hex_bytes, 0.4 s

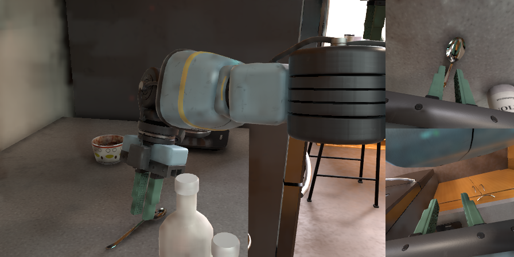R 406 44 834, 0 100 0, -15 0 -99, 40. L -80 328 543, -17 95 -24, 79 -1 -61, 18. Camera 363, 1 31 95, 100 -2 0

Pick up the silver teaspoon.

800800800800800800A218398058D5800800800D6C
